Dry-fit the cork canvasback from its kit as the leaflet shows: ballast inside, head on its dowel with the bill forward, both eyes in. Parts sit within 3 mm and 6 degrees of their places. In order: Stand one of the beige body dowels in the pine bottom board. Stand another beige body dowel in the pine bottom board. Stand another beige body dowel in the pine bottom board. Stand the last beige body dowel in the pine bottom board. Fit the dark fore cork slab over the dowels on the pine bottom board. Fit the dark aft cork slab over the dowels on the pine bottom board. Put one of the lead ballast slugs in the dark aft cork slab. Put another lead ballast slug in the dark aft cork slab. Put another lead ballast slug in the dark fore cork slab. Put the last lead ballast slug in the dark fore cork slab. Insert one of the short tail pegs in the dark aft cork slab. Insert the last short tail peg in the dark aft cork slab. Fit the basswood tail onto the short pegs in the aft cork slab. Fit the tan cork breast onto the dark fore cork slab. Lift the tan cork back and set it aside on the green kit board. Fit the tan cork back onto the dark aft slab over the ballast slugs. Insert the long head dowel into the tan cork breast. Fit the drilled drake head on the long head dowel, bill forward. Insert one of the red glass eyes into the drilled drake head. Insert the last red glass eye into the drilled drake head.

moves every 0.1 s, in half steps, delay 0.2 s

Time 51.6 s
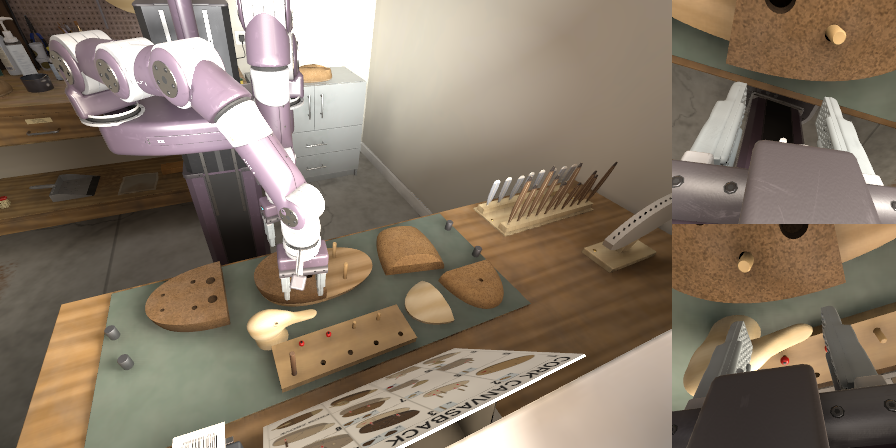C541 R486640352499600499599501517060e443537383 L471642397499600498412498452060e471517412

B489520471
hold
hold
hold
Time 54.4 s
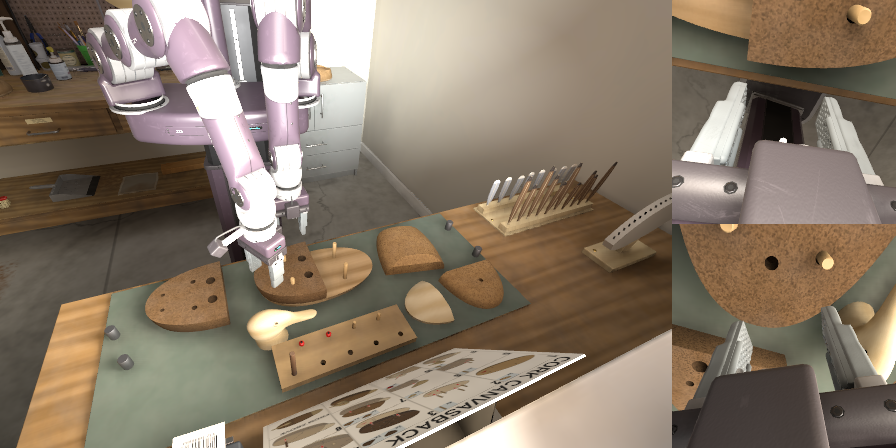C541 R464638362499600500576501435060e438521386 L474642400498600498408497460060e474517414

R470496512500532500500
R470494512500532500500
R470496512500530500500
R470496512500530500500
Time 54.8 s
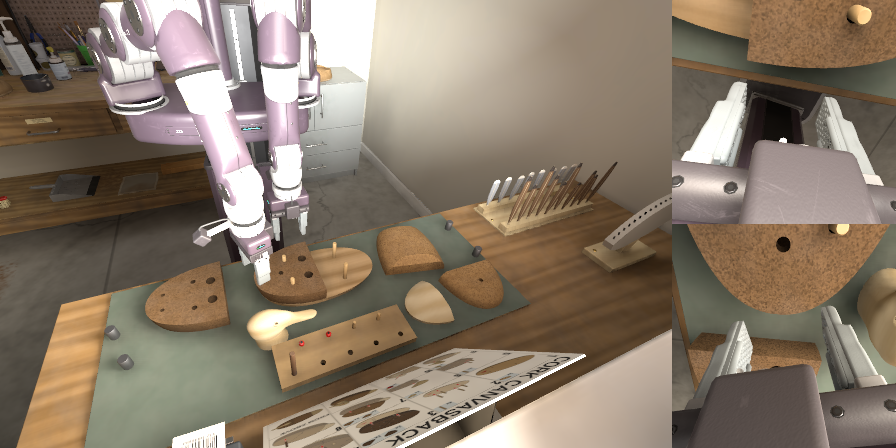C541 R458637364499600500559501419060e435518385 L474642400498600498408497460060e474517414

R470496512500530500500
R470496512500530500500 L498498501500502500500
R470496512500532500500 L491494491500514500500
R470496512500532500500 L485490481500530500500
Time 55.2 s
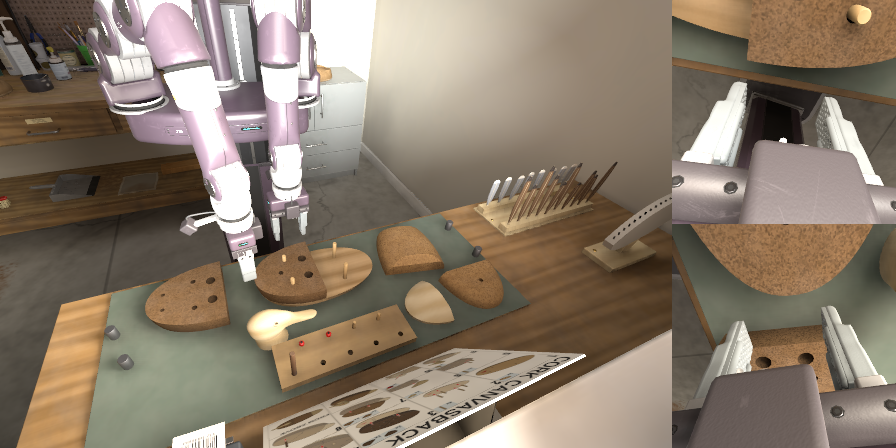C541 R452637366499600500539501408060e433515385 L474642400498600498408497461060e474517414

R470496512500530500500 L482488476500538500500
R470496512500530500500 L481488474500538500500
R470496512500530500500 L481488474500538500500
R471496514501530502500 L482490476500538500500
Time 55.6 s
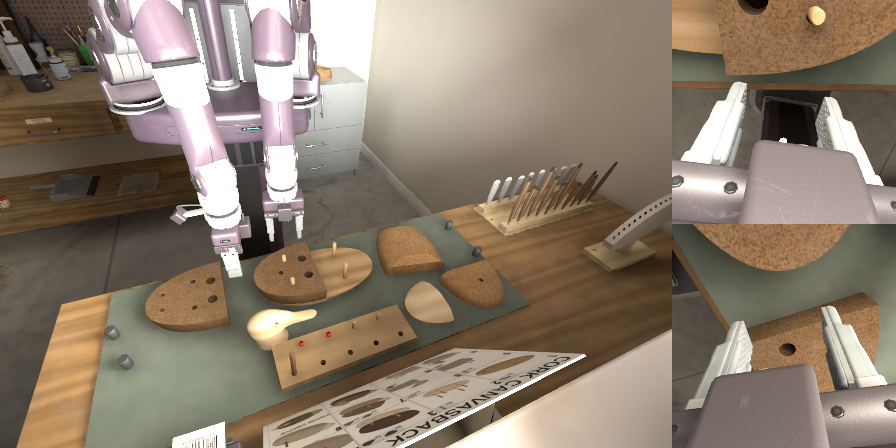C541 R446636368500600500517500401060e431512384 L471640395498600499401498485060e472515411

R471496514500532500500 L482490476500540500500
R470496512500532500500 L483490473500540500500
R470496512500530500500 L481492474500538500500
R472496511500530500500 L481492474499538498500
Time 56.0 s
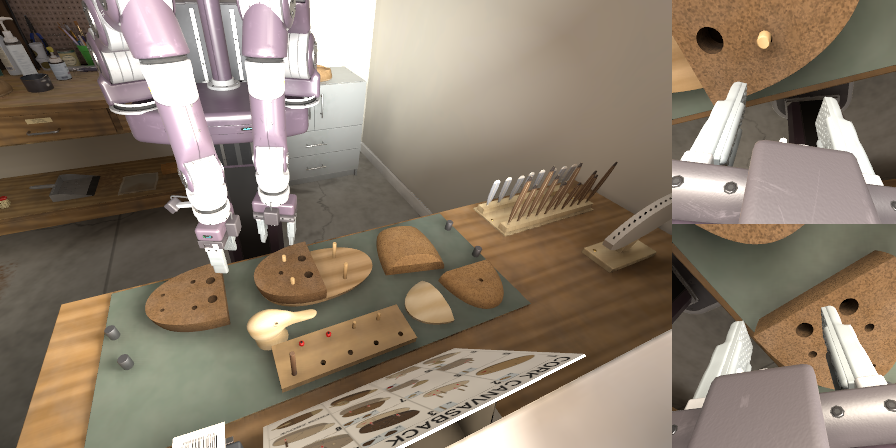C541 R440636370500600500496500400060e429511383 L468639390498600500401498510060e470515409

R470496512500530500500 L482492476499538498500
R472496511500530500500 L482494476500538500500
R481498508500520500500 L490496485500524500500
hold
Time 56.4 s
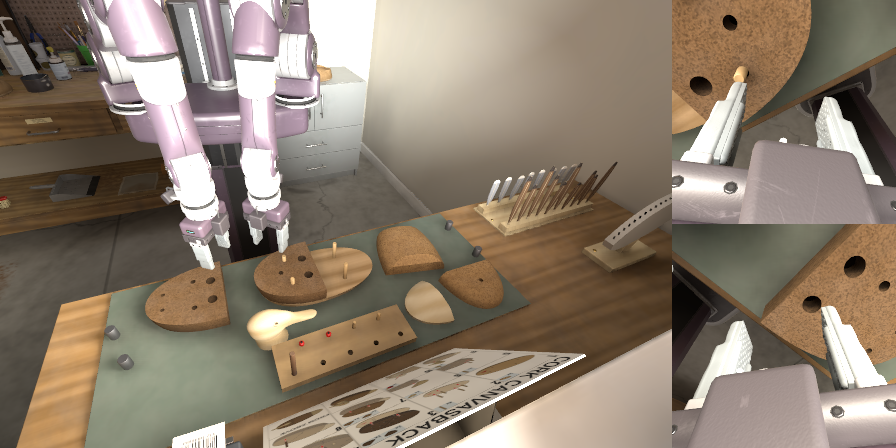C541 R434635372500600500471500404060e425509382 L463637383498600500409498541060e467515408

hold
L499498503498500501500
hold
R499498503
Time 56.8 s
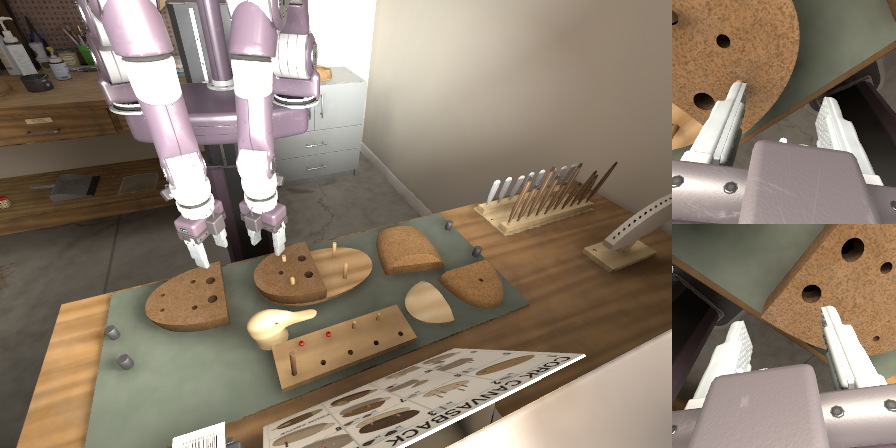C541 R433635372500600501468501405060e425509382 L463637382498600500411499545060e467515408

R499498503500502500500 L498498501500502500500
R489498506500512500500 L493498490500514500500
R478496510500524500500 L487496480500530500500
R472496511500530500500 L482496476500538500500
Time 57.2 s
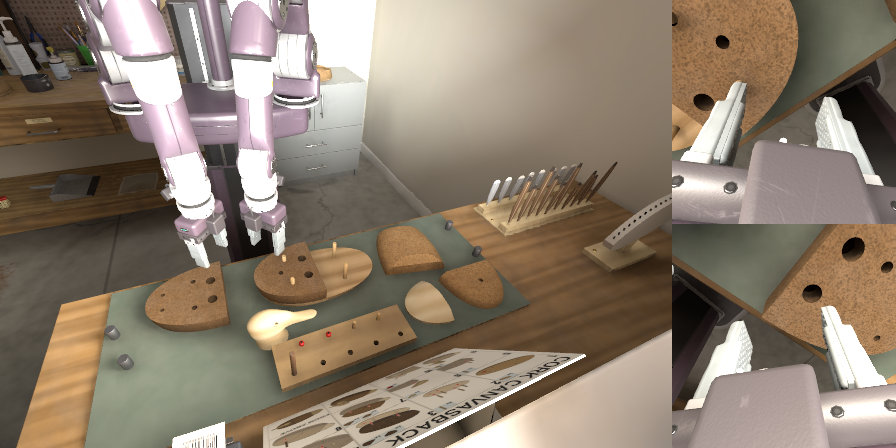C541 R432635373500600501465501406060e425509382 L463637381498600500413498549060e466515407

R470496512500530500500 L481496474500538500500
R470496512500530500500 L482496476500538500500
R470496512500532500500 L484494475500540500500
R471496514500532500500 L484496475500540500500
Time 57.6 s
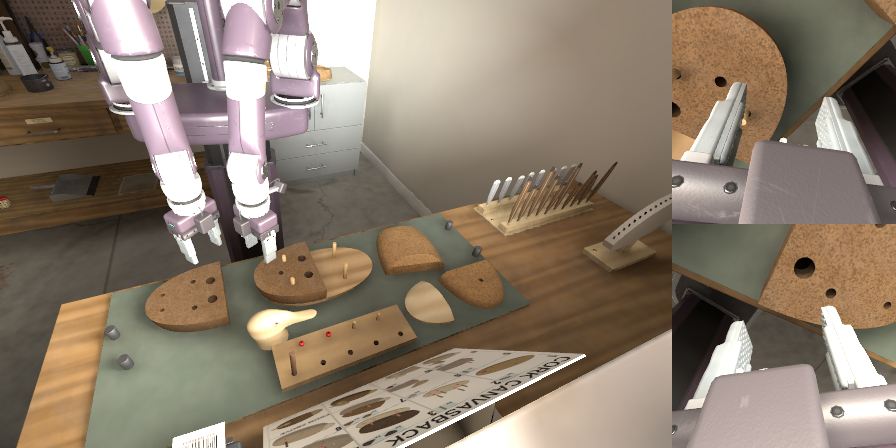C541 R426634375500600500445500417060e421507381 L459637376498600501430498571060e464517405

R471496514499530498500 L481496474500538500500
R471498514499530498500 L482496476498538501500
R471498514500532500500 L484496475498538501500
R473496513500530500500 L484496475499538498500
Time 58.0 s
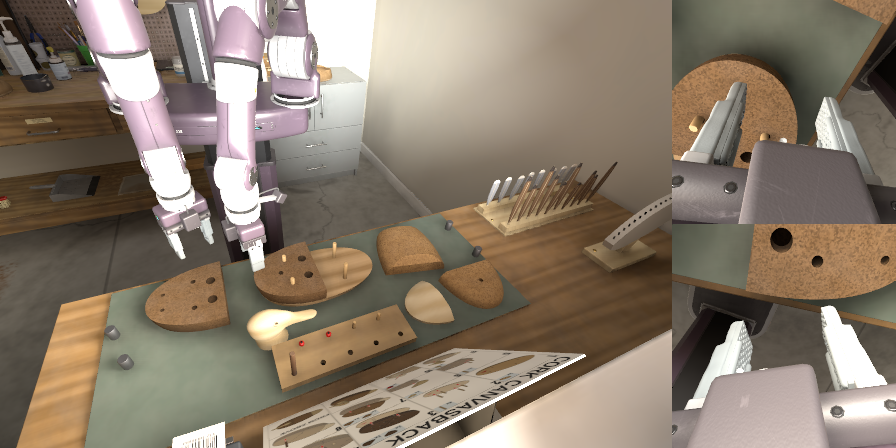C541 R420634377500600500427500432060e417507381 L455636370499600501453498588060e462518403

R473496510500528500500 L482496476499540498500
R481496508500518500500 L482496476498540501500
R493498504500508500500 L483496473498538501500
L484496475500538500500
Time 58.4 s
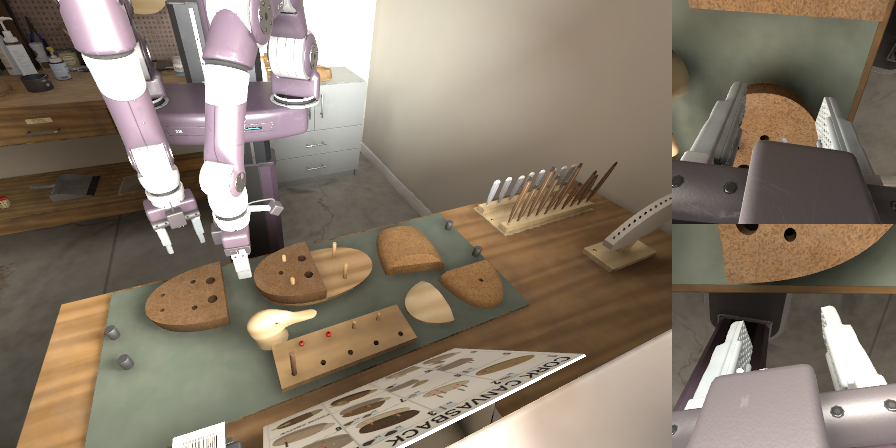C541 R415633379500600500415500447060e414506380 L452635364499600501481499598060e460520401

Re482502542 L483496473500538500500
Re482502542 L484496475498538501500
Re482502542 L484496475498538501500
Re482502542 L485496476500538500500
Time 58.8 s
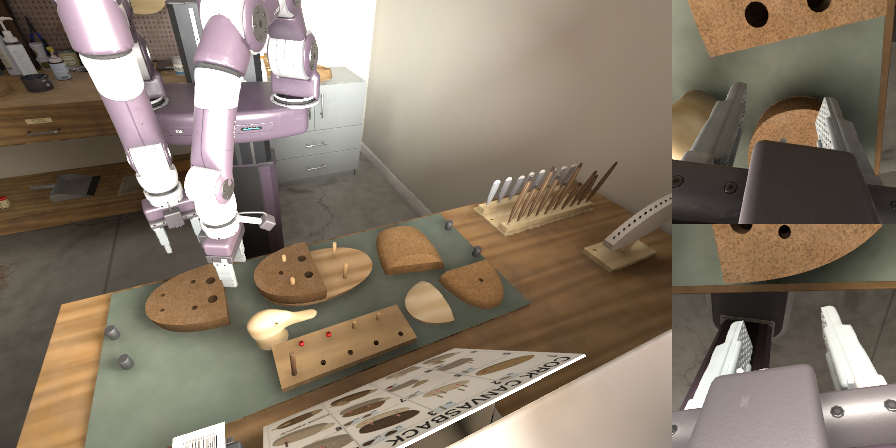C541 R415633379500600500415500448060e414506380 L448635358500600501510499599060e458522398

Re482502542 L484496475500538500500
Re482502542 L482496476498540501500
Re482502542 L482496476498540501500
Re482502542 L483496473498538501500
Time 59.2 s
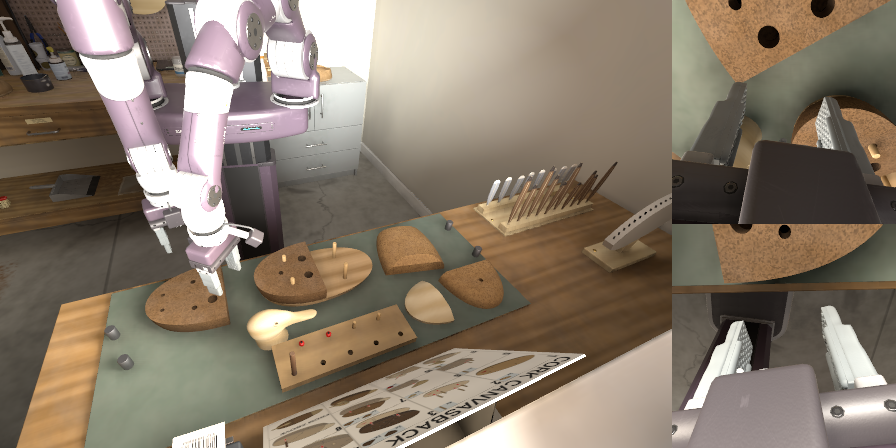C541 R415633379500600500415500448060e414506380 L445635352500600502538499592060e456525396

Re482502542 L484496475498538501500
Re482502542 L485496476498538501500
Re482502542 L484496475500538500500
Re482502542 L484496475500538500500
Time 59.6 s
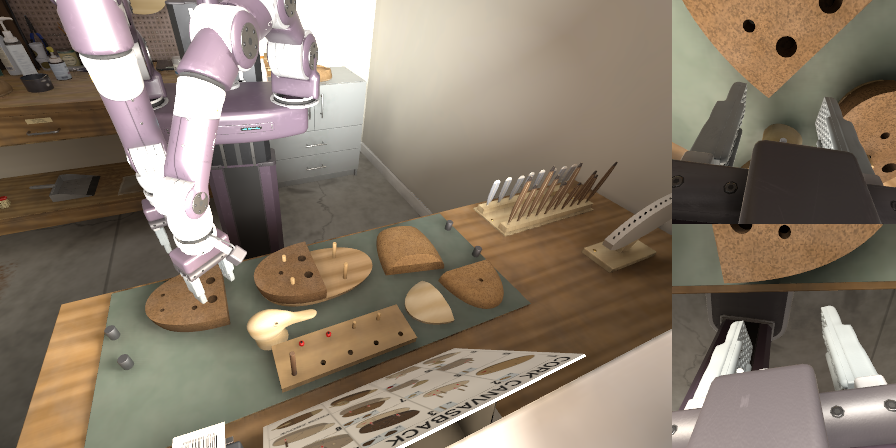C541 R415633379500600500415500448060e414506380 L441634346500600501563499578060e454528394

Re482502542 L484496475498538501500
Re482502542 L482496476498538501500
Re482502542 L481494474498540501500
Re482502542 L484496475498540501500
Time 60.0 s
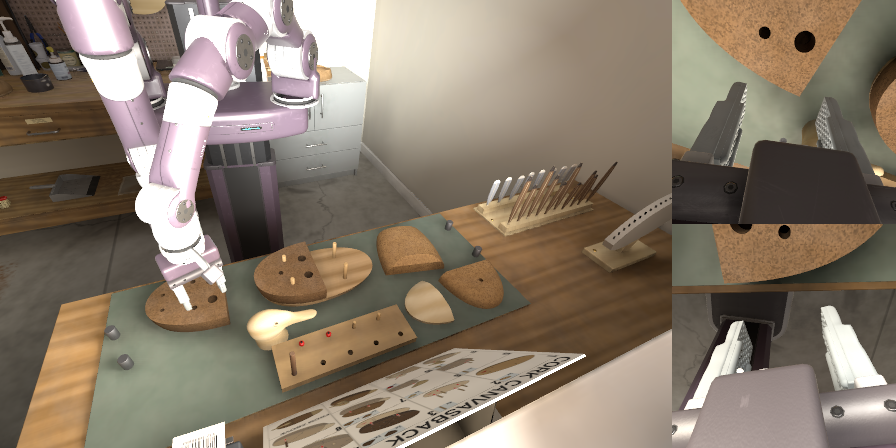C541 R415633379500600500415500448060e414506380 L438634340500600501583499556060e452532391

Re482502542 L484496475498538501500
Re482502542 L484496475500538500500e490514482
Re482502542 L485496476500536500500e490508481
Re482502542 L491498487498524501500
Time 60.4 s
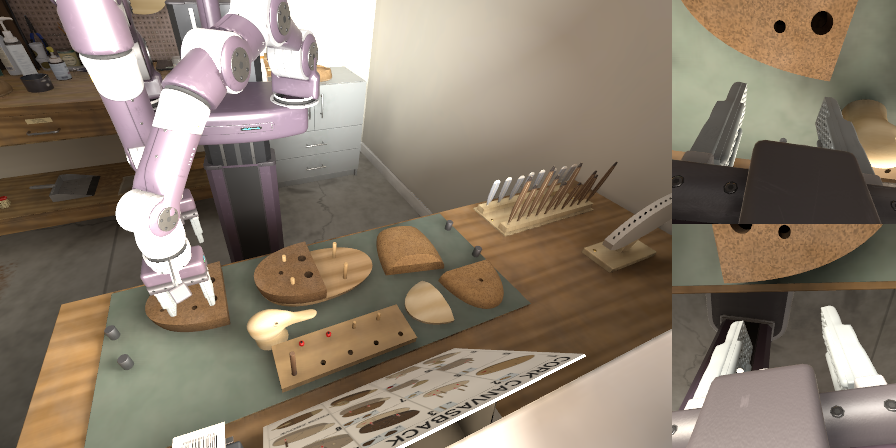C541 R415633379500600500415500448060e414506380 L434633334500600501595500530060e450536389

Re482502542
Re482502542
Re482502542
Re482502542
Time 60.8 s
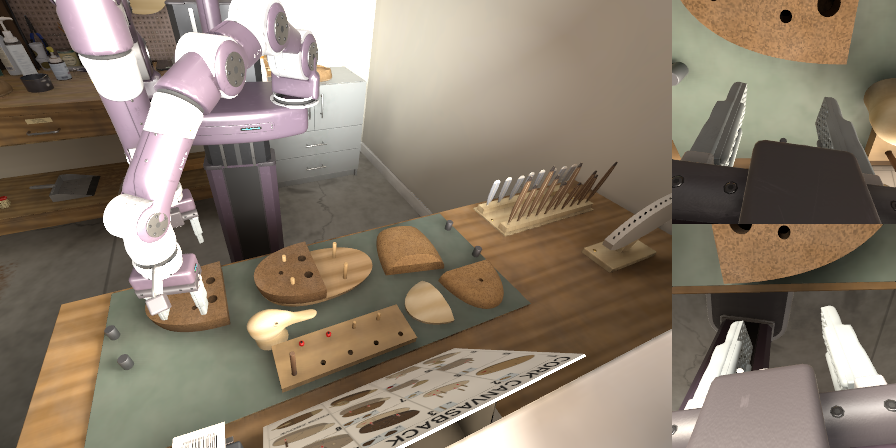C541 R415633379500600500415500448060e414506380 L433633332500600500598500520060e450536387

Re482502542 L500498500500500500500
Re482502542
R504498503
hold
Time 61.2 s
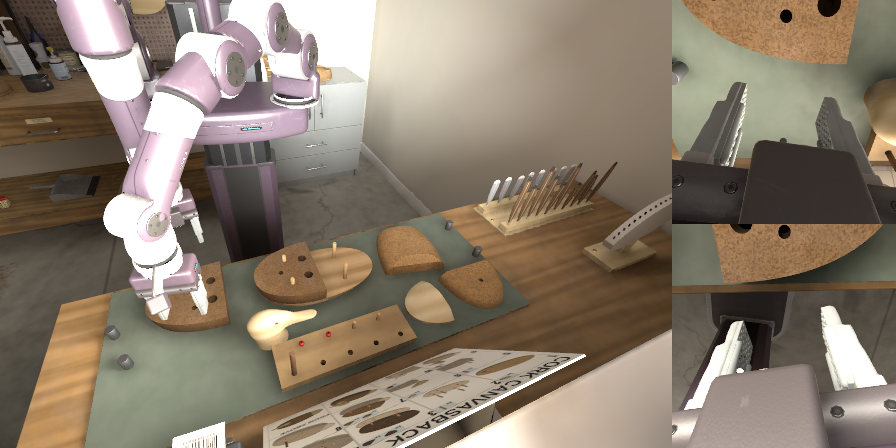C541 R415633379500600500415500448060e414506380 L432633332500600500598500520060e450536387

R501498502
Re481504540
Re481504540
hold
hold
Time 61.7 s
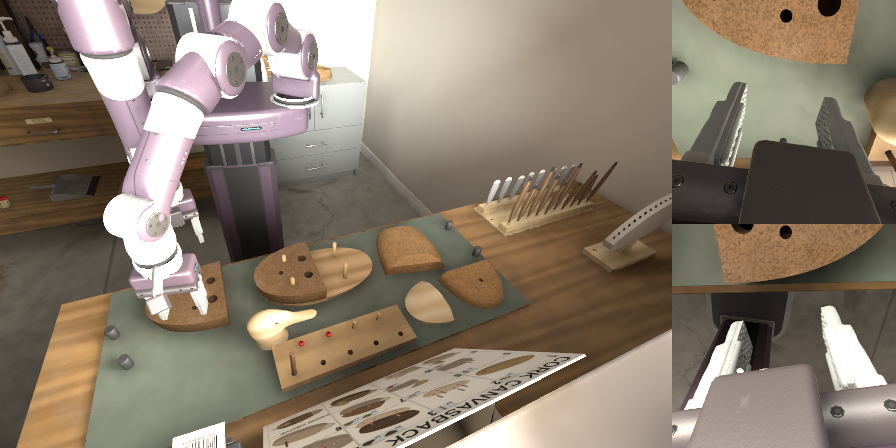C541 R415633379500600500415500448060e414506380 L432633332500600500598500520060e450536387

R503524501 L504522503
R502550499500498500500 L507548501
R501560497 L509560500
R501556497 L506556499500498500500
R501552502 L503552501
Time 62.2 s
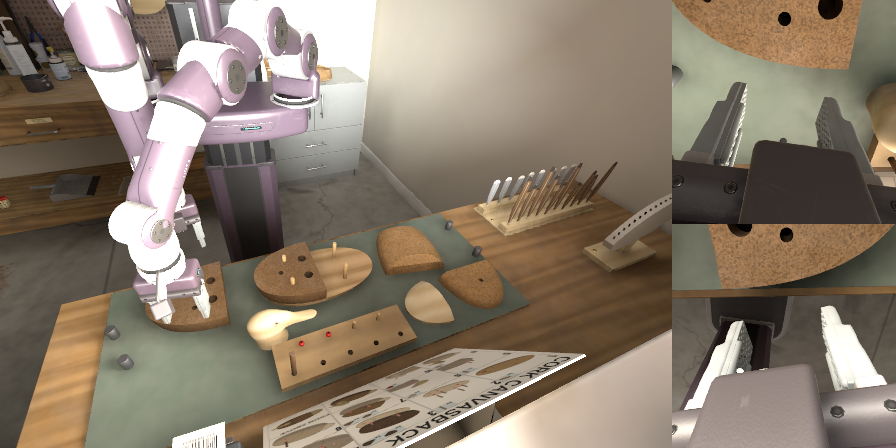C541 R415640378500600500415500447060e416515376 L433640332500600500598500520060e450544386

R501546502 L500546504
R503534501 L499534507
R504520498 L499520510
R504508495 L499508510
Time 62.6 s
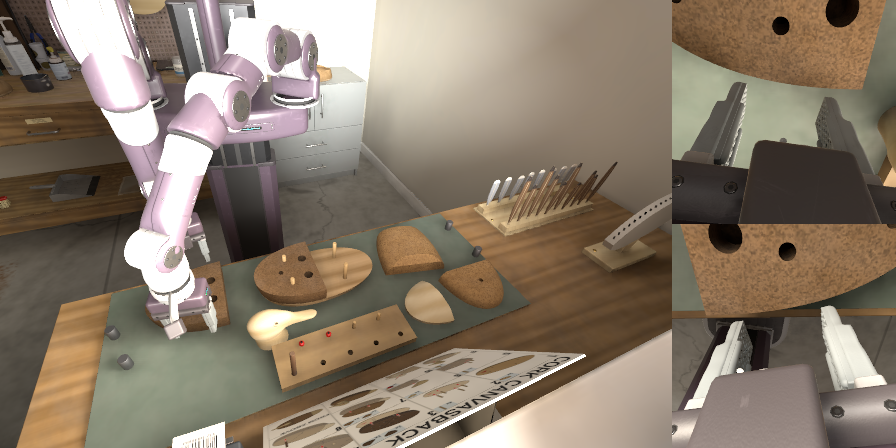C541 R415652378500600500415500447060e417525373 L434651332500600501598500520060e450553386

R504500491 L497500511
R504498491 L498498513
R507498487 L497500515
L498500517
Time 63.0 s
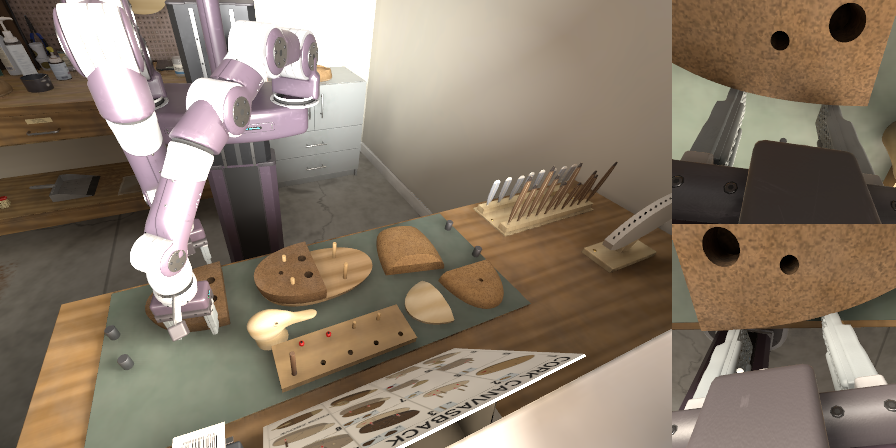C541 R416653377500600501415500447060e417526373 L433652333500600500598500520060e449552386

hold
hold
hold
R507486487 L497494515
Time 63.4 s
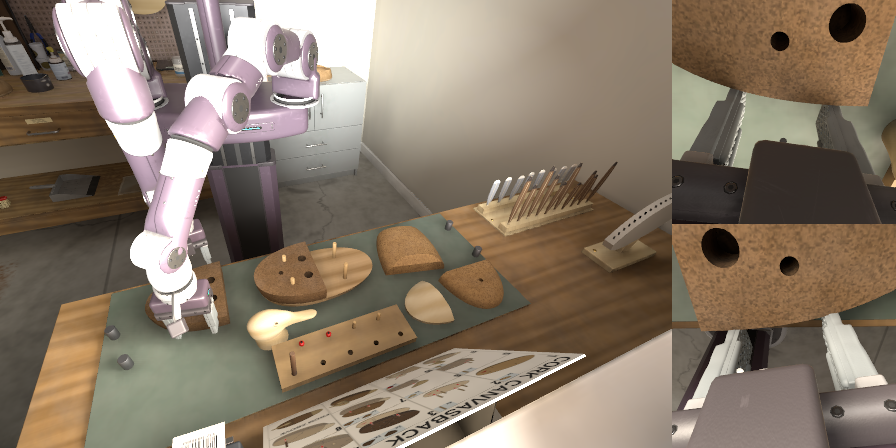C541 R416653377499600502416501446060e417526373 L433652333501600498598500520060e449551386

R507472487 L497480515
R508452486495500498500 L499462514
R508436486 L499444514
R509420488 L499426514
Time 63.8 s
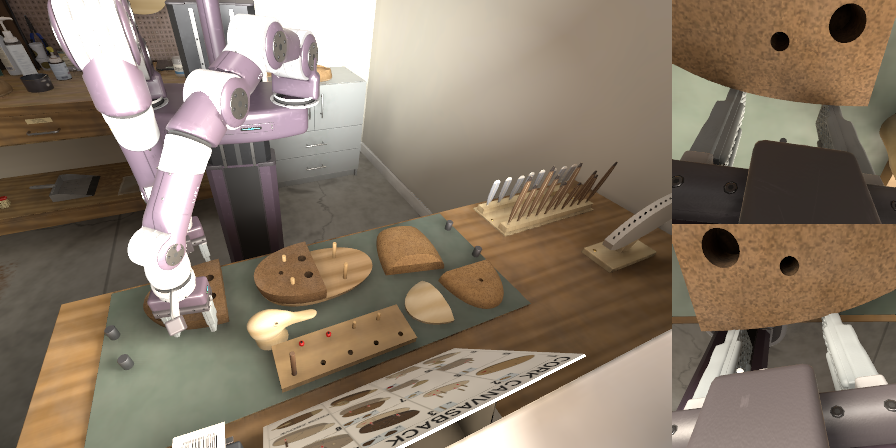C541 R415649377499600502416501446060e417521374 L433648333500600498598500520060e449547386

R508410489 L499416514504500500500
R507412487 L497418515
R507424487497500499500 L497428515
R508452486 L499456514
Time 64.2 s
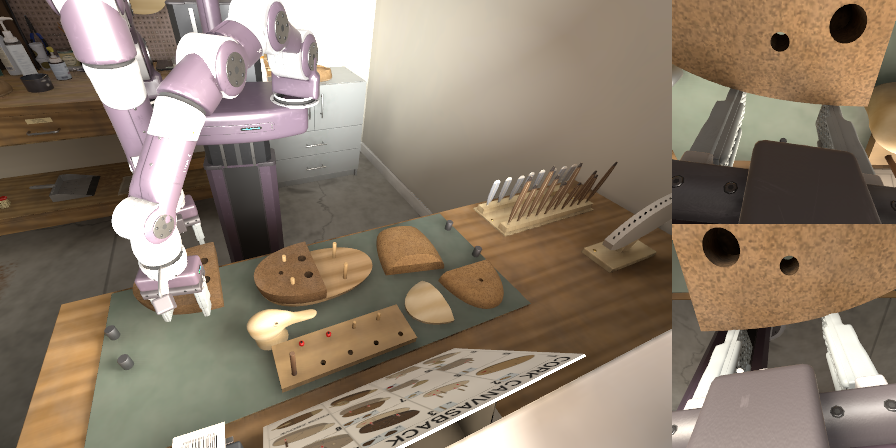C541 R415632377499600501416500446061e413505381 L433631333500600498598500520060e450533388

R509480488
hold
hold
hold
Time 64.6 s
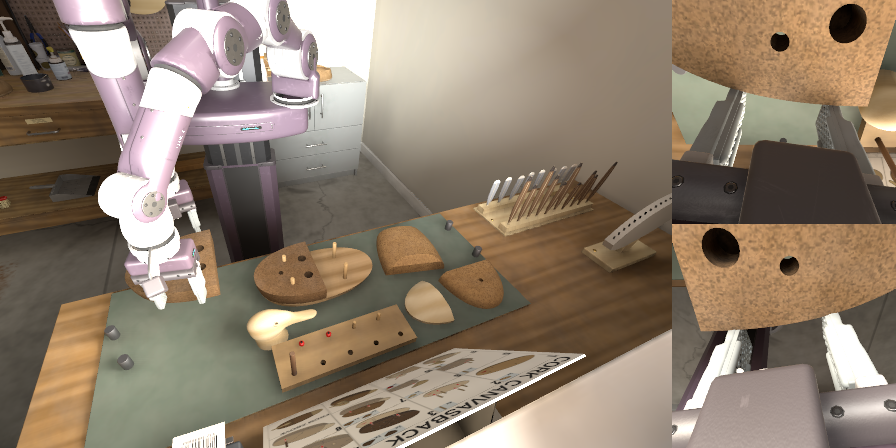C541 R416626377499600502416500446061e412500383 L433626333500600498598500520060e450529389

B501502504
B505509517
B510517535
L507502512 B514523547
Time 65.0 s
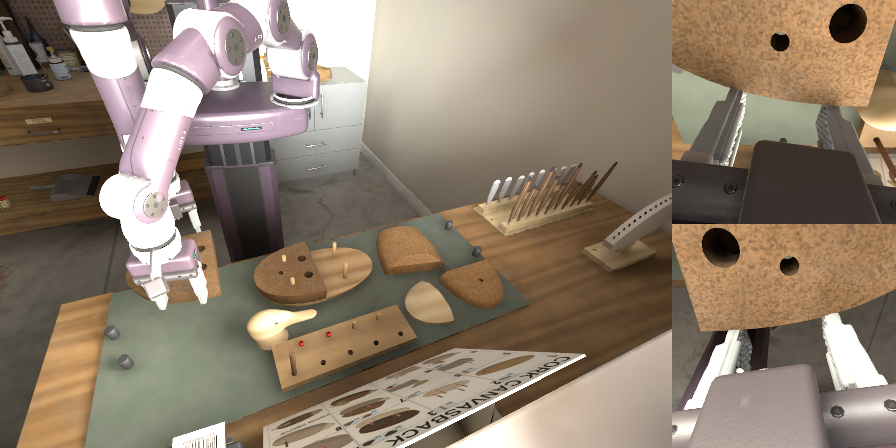C541 R418626377499600502417501445061e415500383 L436625333501600498598499522060e453529389

B514524549
B512520540
B507511523
hold
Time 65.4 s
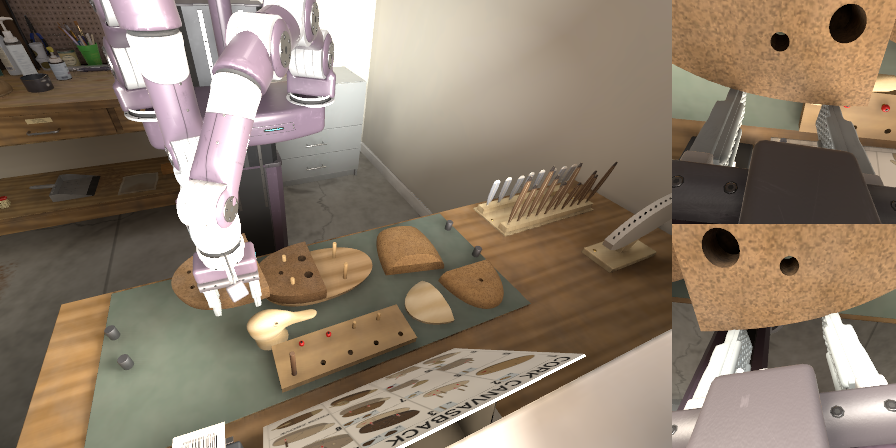C541 R442627373498600502425500434061e436500379 L466626332500600499594500535060e473529390

hold
hold
hold
hold
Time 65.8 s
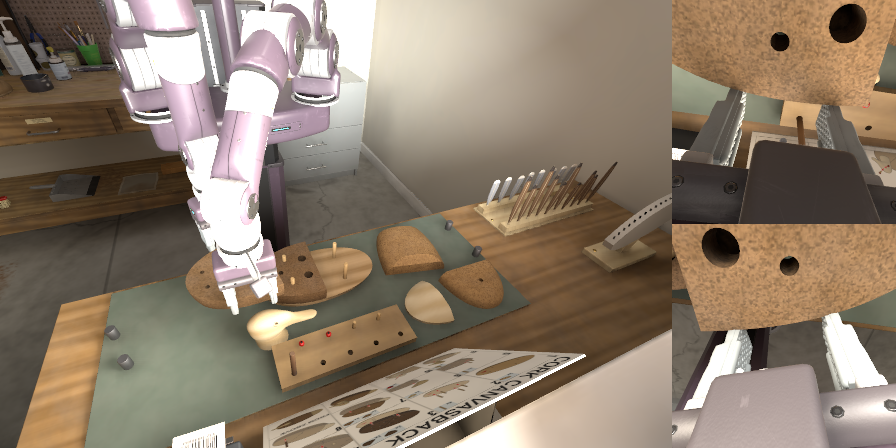C541 R441626374499600502425501433061e438499379 L466625333501600498593499536060e475529390

hold
hold
R506494490
hold
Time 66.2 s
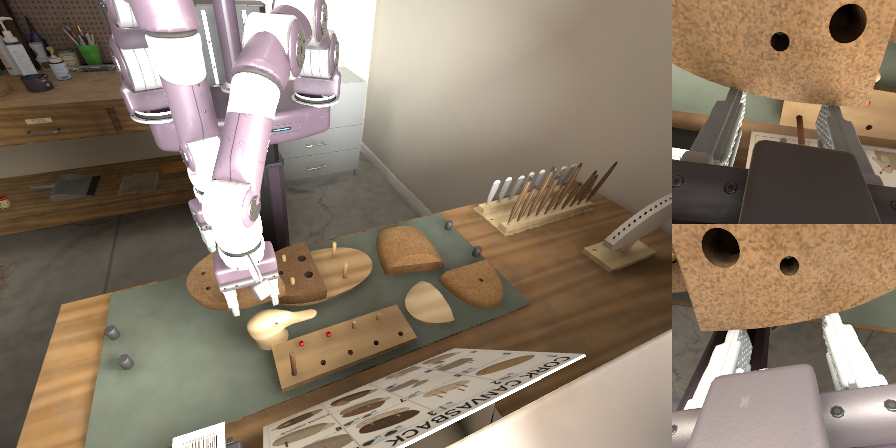C541 R443626373498600502426500433061e438500379 L467626333501600499593500536060e475529390

hold
hold
R512488489495496496500 L503492519504496503500
R512482489495488496500 L512484526503490501500
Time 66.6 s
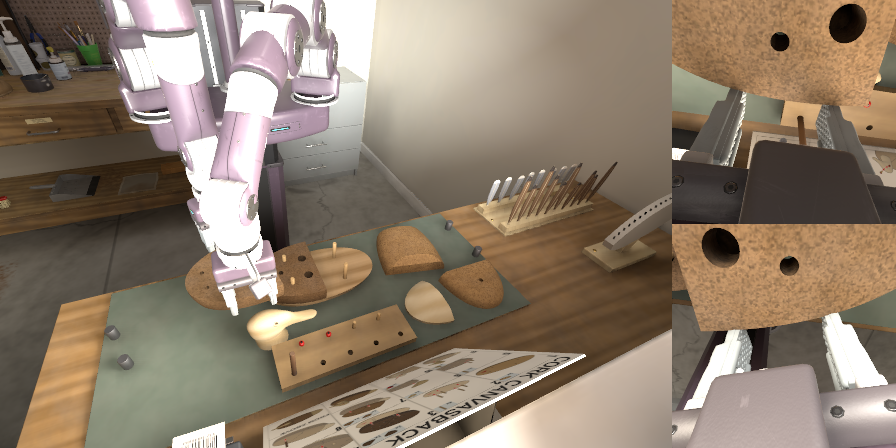C541 R442626373498600502426500433061e438500379 L467625333501600498593500536060e475529390

R512484489495480496500 L522486531503480501500
R511490487495472496500 L530494538504472503500
R513494482496468497500 L532498542504468503500
R515496481496466497500 L532498542505466502500
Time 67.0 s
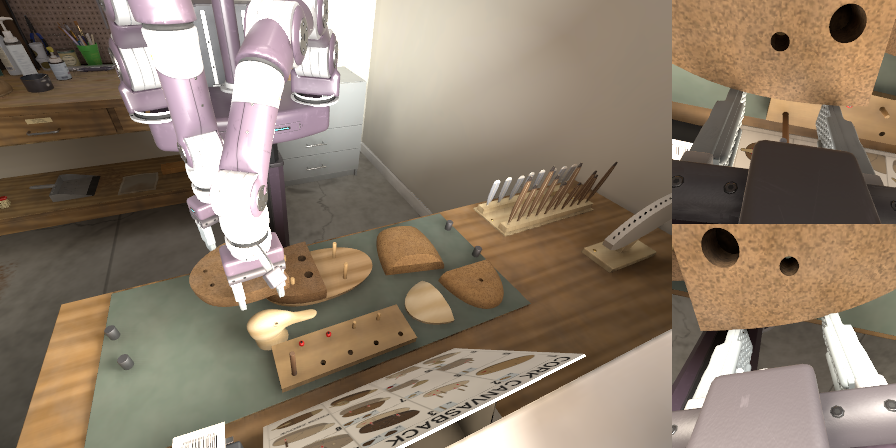C541 R443624373499600502435500424060e437498380 L472623336501600498588500548061e478524392

R516496480495466496500 L530500543505466502500
R516494480495466496500 L528500544504466503500
R519494481495468496500 L525500546504468503500
R521494480494468494500 L523498547504466503500
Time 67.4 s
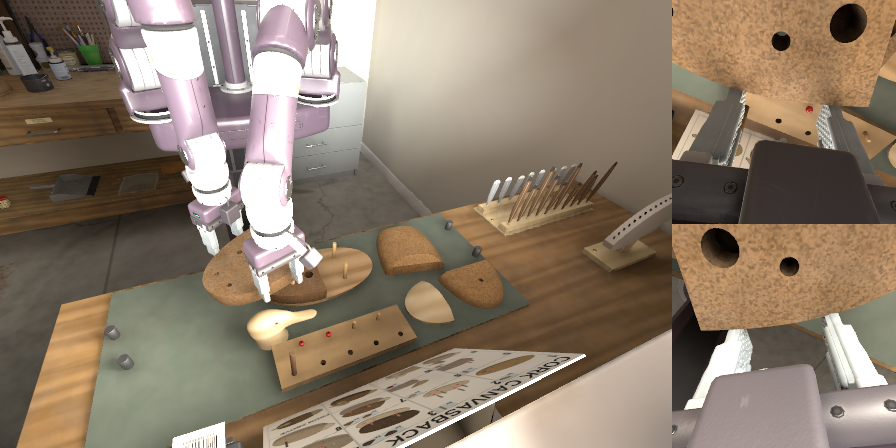C541 R443625371498600502456501410060e437498379 L480623343501600498573500568061e482519395

R523494479494466494500 L522498545504466503500
R524494478495466496500 L520498546504466503500
R528496476495466496500 L518500545504466503500
R529496478494468494500 L515500544504466503500
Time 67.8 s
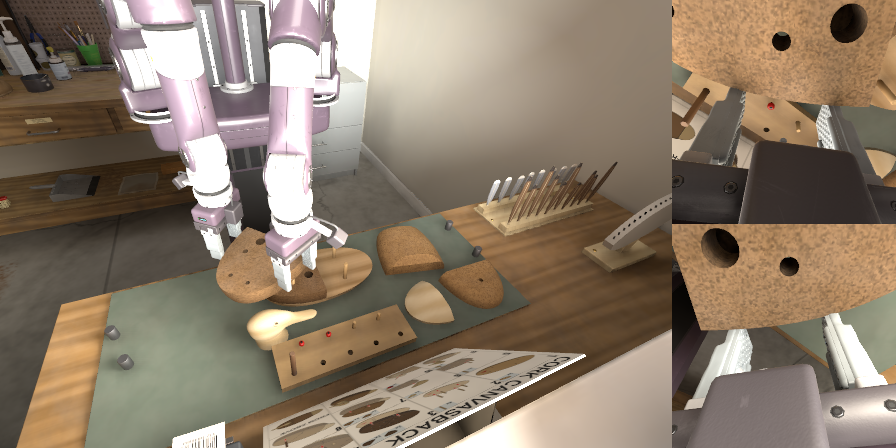C541 R444625369498600502479501402060e438499378 L487623350501600498555501584061e486514398

R531494477494468494500 L513498545504468503500
R533494477494466494500 L512498543502466504500
R536494478496466493500 L510500544502466504500
R536494478496468493500 L508500544502466504500
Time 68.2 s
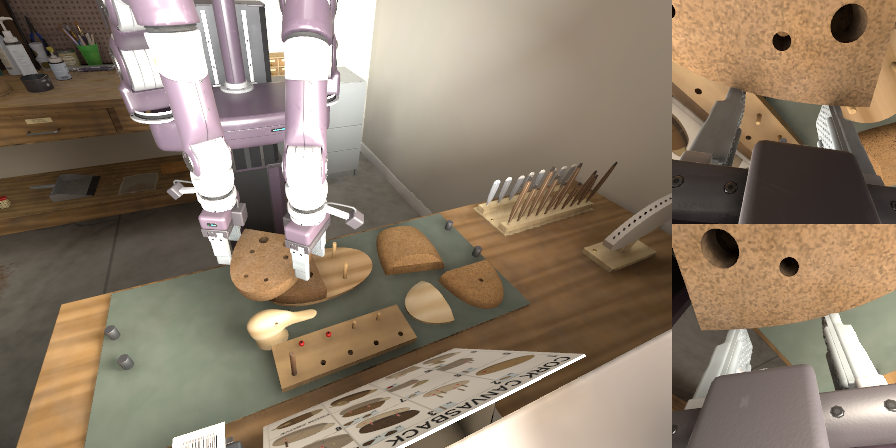C541 R447625366497600502503502400060e438499378 L493623358502600499533501594061e489511402

R539494479496468493500 L506498540502468504500
R541496480497468495500 L503498539502468504500
R543496479494468494500 L502498538502468504500
R545494482496468493500 L500500538502468504500
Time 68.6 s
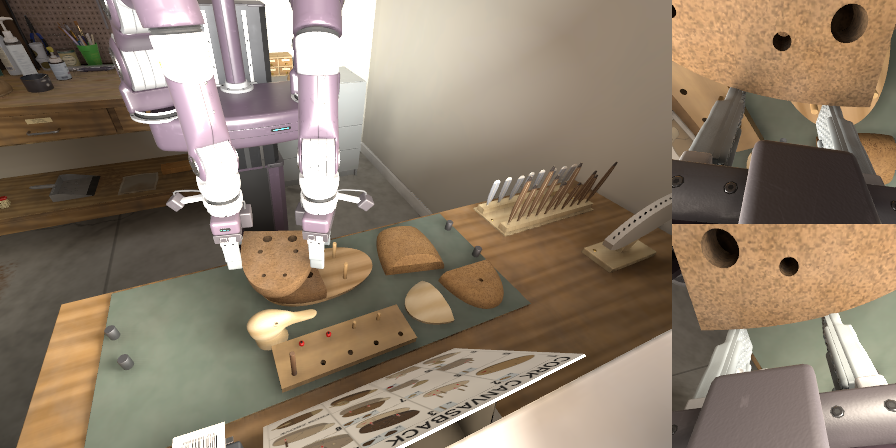C541 R451625363497600502528503404060e440501377 L498623366502600499509501600061e492508405

R546494484496468493500 L499500537500468504500
R547496486496468493500 L497498536500468504500
R550496487498468492500 L496498534500468504500
R551496488498470492500 L494498531500470504500
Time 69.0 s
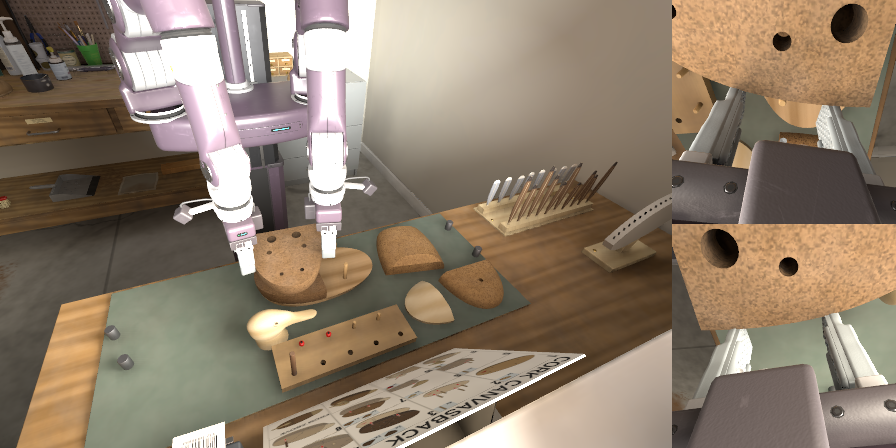C541 R457626360497600501551502414061e442503377 L501623374502600500484501599061e494506409

R552496490498470492500 L495498528500470504500
R553496492499470494500 L494498526499470503500
R552496495499470494500 L491498525499470503500
R553496496499470494500 L490498524497470504500
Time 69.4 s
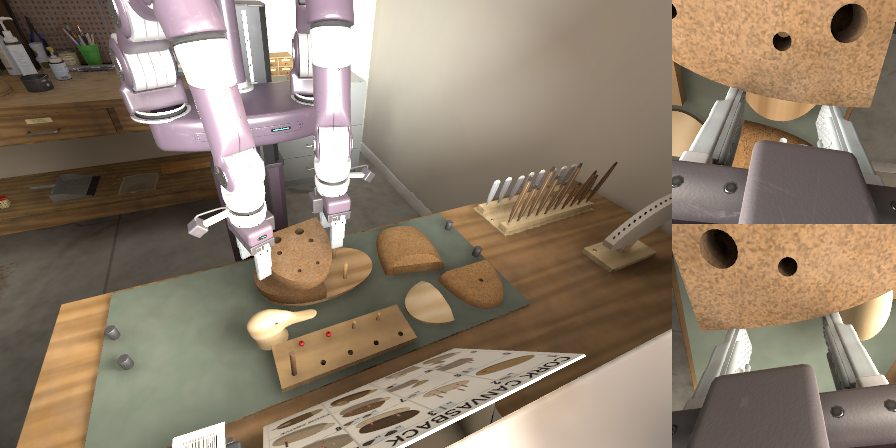C541 R464626357497600501570502429062e445505378 L502624382502600501460500591061e495504411

R554496498499470494500 L491496521497472504500
R553496501501472493500 L490496519497472504500
R552498504501472493500 L489498517497472504500
R553498505501472493500 L490498515496472502500
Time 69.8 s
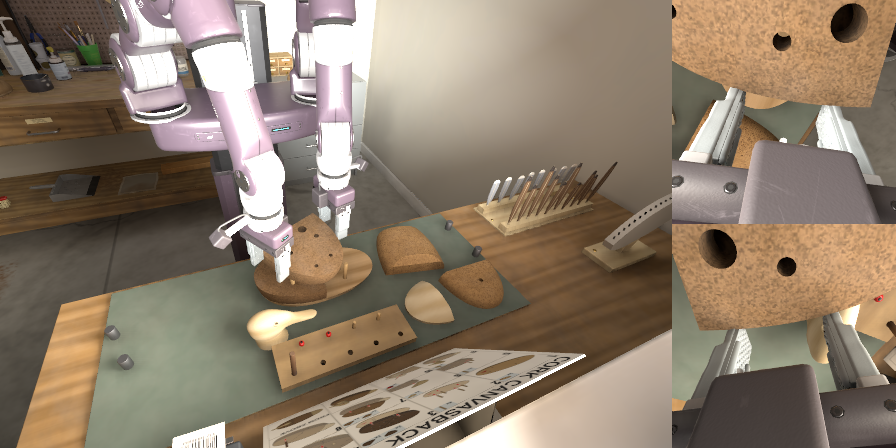C541 R472626355497600500586502449062e449508379 L503624389501600501438500579061e496503414

R554498507502472495500 L489496513496472502500
R552498508502472495500 L490496510495472503500
R551498511502472495500 L489496508495472503500
R551498514503472496500 L490496507496472502500
